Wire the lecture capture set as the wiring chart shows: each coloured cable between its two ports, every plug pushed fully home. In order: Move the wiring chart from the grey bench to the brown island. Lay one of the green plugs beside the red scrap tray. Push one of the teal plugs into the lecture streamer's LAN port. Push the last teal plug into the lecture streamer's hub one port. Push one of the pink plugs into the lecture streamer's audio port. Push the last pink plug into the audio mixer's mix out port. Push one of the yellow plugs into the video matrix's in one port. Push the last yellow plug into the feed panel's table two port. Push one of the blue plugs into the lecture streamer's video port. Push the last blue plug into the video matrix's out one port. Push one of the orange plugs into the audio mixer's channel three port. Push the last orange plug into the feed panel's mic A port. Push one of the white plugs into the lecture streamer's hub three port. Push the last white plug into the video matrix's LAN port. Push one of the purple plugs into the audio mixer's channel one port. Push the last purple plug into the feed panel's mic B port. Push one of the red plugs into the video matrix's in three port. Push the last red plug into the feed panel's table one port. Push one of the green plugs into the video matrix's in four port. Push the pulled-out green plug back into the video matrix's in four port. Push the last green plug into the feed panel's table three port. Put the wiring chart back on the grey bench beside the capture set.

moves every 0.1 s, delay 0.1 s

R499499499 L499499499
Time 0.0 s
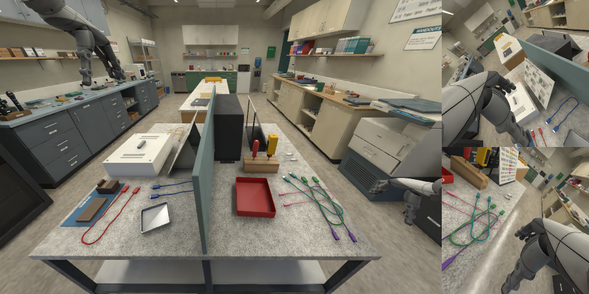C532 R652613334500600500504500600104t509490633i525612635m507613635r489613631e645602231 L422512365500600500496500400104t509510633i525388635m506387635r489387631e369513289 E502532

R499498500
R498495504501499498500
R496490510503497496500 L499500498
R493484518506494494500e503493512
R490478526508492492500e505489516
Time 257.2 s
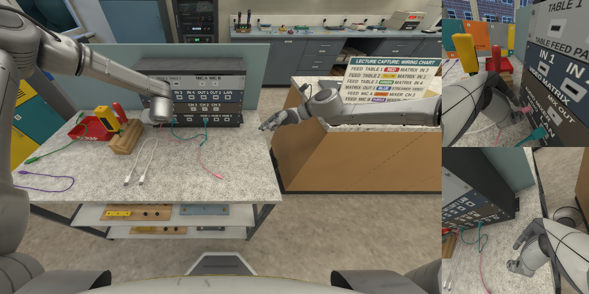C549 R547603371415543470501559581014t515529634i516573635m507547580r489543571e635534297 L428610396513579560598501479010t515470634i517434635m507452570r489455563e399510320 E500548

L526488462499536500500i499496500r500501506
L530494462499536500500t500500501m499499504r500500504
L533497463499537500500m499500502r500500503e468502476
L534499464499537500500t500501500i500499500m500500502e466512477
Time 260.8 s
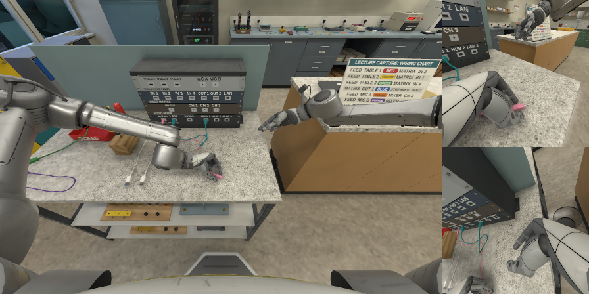C548 R547604371415543470501559581014t515529634i516573635m507547580r489543571e635535298 L498634333549582470448500414011t515469634i517430636m507453580r489457571e390544322 E500548

Lt501495500i501507500
Lt501494500
Lt501493499i500505500
L501503500t501492499i500506499
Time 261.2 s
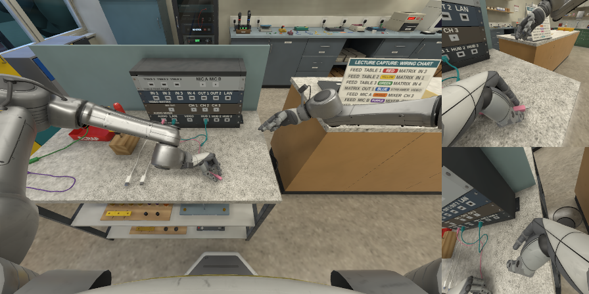C548 R547604372415543470501559581014t515529634i516573635m507547580r489543571e635535298 L498634333549582470448499414006t515468635i518438636m507453580r489457571e390543323 E500548

Lt501491499i500506499
Lt501496499i501503500
Lt501489497i501507498m500500499r500500499
Lt502483495i502513495m500500496r500500497
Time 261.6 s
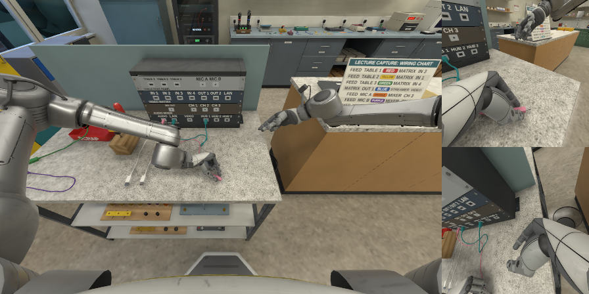C548 R547604372415543470501559581014t515529634i516573635m507547580r489543571e635535298 L498634333549582470448499414004t516467635i518441636m507453580r489457571e390543323 E500548

Lt503478493i503516493
Lt502479493m500500497r500500497
Lt503478493i503515494m500500497r500500497
Lt503479493m500500497r500500497
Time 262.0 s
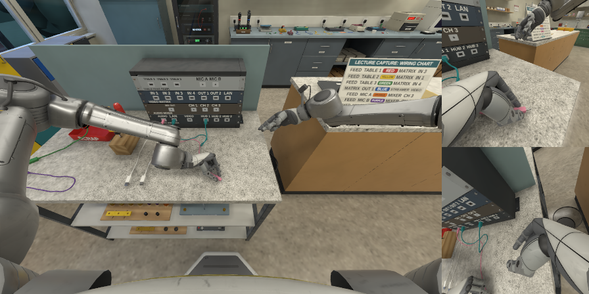C548 R547604372415543470501559581014t515529634i516573635m507547580r489543571e635535298 L498634333549582470448499414002t516466635i519443635m507453576r489457568e390544323 E500548

Lt502479493m500500497r500500497
Lt503479493i501516493m500500497r500499497
Lt503479494m500500497r500499497
hold
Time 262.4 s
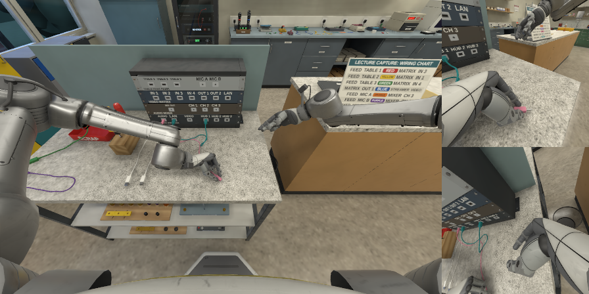C548 R547604372415543470501559581014t515529634i516573635m507547580r489543571e635535298 L498634333549582470448499414001t516465635i521443636m507453572r489456564e390544323 E500548

Lt503479494m500499497r500499498
hold
hold
L498488502501499500500t505471489i501525488r500499499
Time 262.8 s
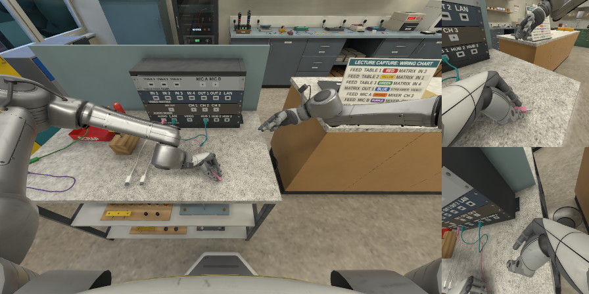C548 R547604372415543470501559581014t515529634i516573635m507547580r489543571e635535298 L498634333549582470448499414001t516465635i521443636m507452568r489455561e390544323 E500548

L494472506501496500500t506465485i502530484
L488461511501485500500t506465485i503532483e482482485
L481459516501474500500t506468487i505529485
L474463521500467501500t507465485i506532483
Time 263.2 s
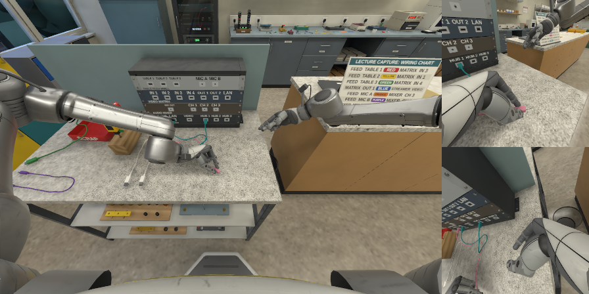C549 R547603371415543470501559581014t515529634i516573635m507547580r489543571e635534297 L495622336552582478461500408001t516464635i518442636m507452568r489454560e386537319 E500548

L471467526500466501500
L470473530500466501500e492496492
L470476532500465501500e498492498
L470479532500465501500
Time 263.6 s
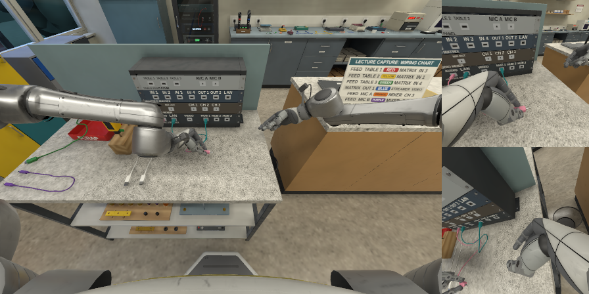C549 R547603371415543470501559581014t515529634i516573635m507547580r489543571e635535297 L482608351555583508515499401001t516464635i518442636m507452568r489454560e378536312 E500548

L469481533500465502500
L468484534500466502500
L468486535500466502500
L468489535500465502500
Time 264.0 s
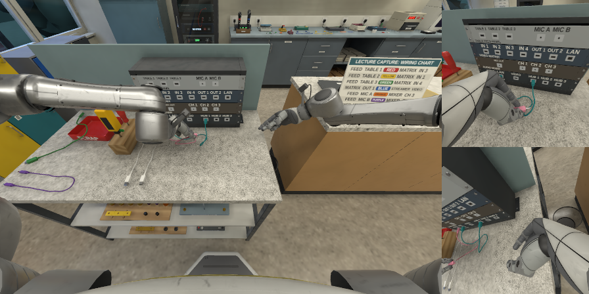C549 R547603371415543470501559581014t515529634i516573635m507547580r489543571e635535297 L469602367544584532559499420001t516464635i518442636m507452568r489454560e381534314 E500548

L468491536500465502500e521499517
L467495536499465501500e522502517
L467498536499465501500e524505518
L468502535499466501500
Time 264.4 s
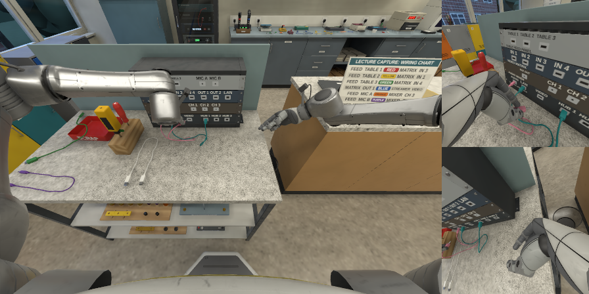C549 R547603371415543470501559581014t515529634i516573635m507547580r489543571e635535297 L454600383523585547590499457001t516464635i518442636m507452568r489454560e388535320 E500548

L469505534500467502500
L472507530500473501500
L477507524500481501500
L481505518500489501500
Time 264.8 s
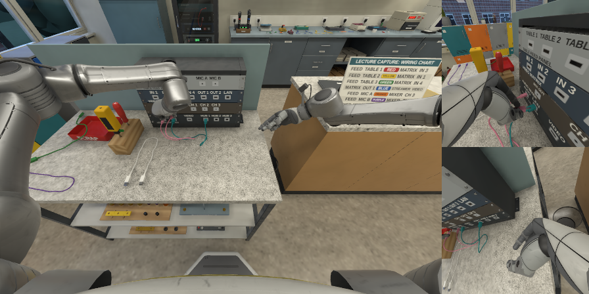C549 R547603371415543470501559581014t515529634i516573635m507547580r489543571e635534297 L442602395504586551600499494001t516464635i518442636m507452568r489454560e396538325 E500548

L486504512
L492502506501498500500t506468487i506529486m500500499
Lt505476491i504521491r500499499
L499499500t504483495i503516494
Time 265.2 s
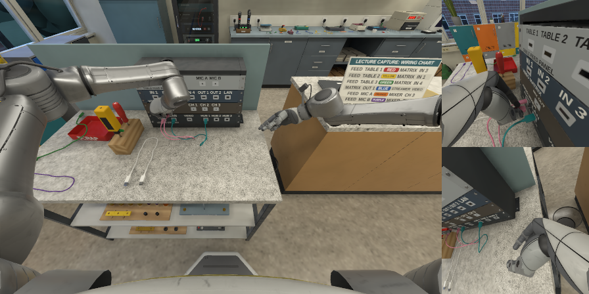C549 R547603371415543470501559581014t515529634i516573635m507547580r489543571e635534297 L439604399501586551600500499001t516463635i518442636m507452568r489454560e397540326 E500548

Lt504483494
hold
L500500501503499500500
L500500503505498500500
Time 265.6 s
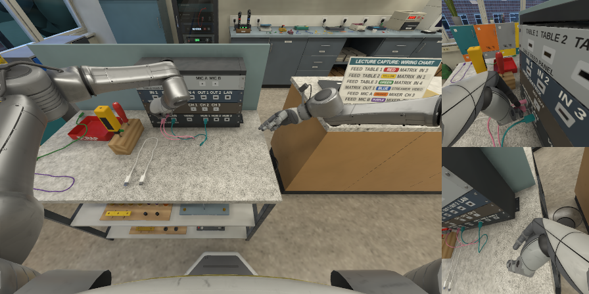C549 R547603371415543470501559581014t515529634i516573635m507547580r489543571e635534297 L439604400501585552600500499001t516464635i518441636m507452567r489453559e397540326 E500548

L500500503507497500500
L500500504508496500500
L500500504507496500500
L499500504505497500500
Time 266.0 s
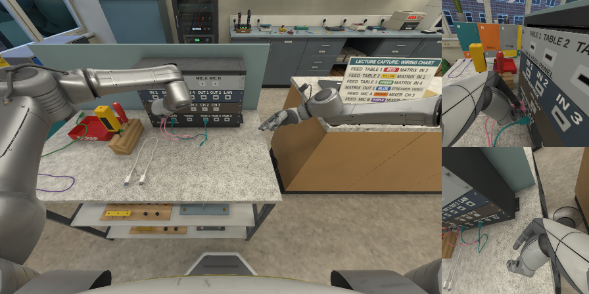C549 R547603371415543470501559581014t515529634i516573635m507547580r489543571e635534297 L439604402498580560600499504001t516464635i518441636m507452567r489453559e398541326 E500548

L499500504
L499500504
L499500503
L500499501
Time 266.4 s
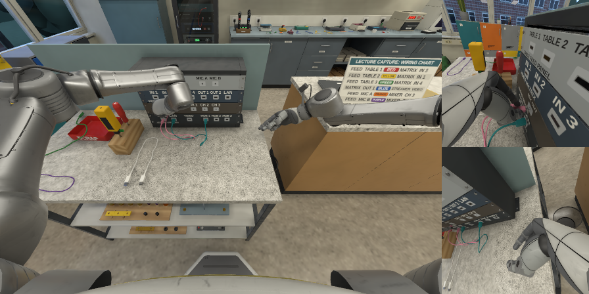C549 R547603371415543470501559581014t515529634i516573635m507547580r489543571e635535297 L439604404497578562600499506001t516463635i518441636m507452567r489453559e399542327 E500548

Lt504480494i503521491r500500501
Lt505477492i504524489
Lt505474490i505527487
Lt506470488i506529486
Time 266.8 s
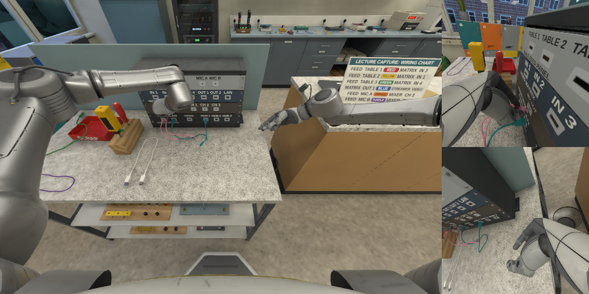C549 R547603371415543470501559581014t515529634i516573635m507547580r489543571e635535297 L439604404497578562600499506001t516464635i518442636m507452567r489453560e399542327 E500548

Lt506466485i507533482
L500498500t506466485
L500497500t506466485
L500498501t506466485
L500500503
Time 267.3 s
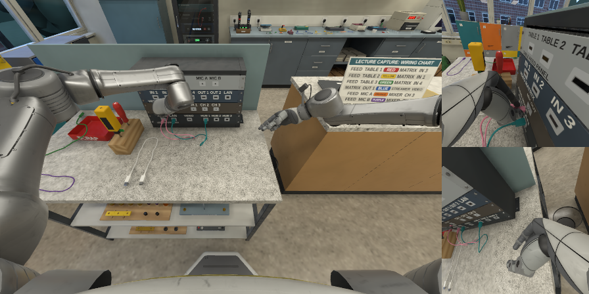C549 R547603371415543470501559581014t515529634i516573635m507547580r489543571e635535297 L439603404497578562600499506000t516463635i518442636m507452567r489453560e400542328 E500548

L500501505
L499500505
L500499505
L500498506501500500500
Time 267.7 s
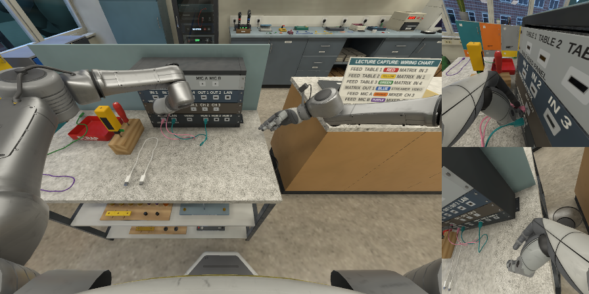C549 R547603371415543470501559581014t515529634i516573635m507547580r489543571e635535297 L439604406497578562600499506000t516463635i518442636m507452567r489453560e400542328 E500548

L500500507
L499501507
L499502508t506467485
Lt504466485
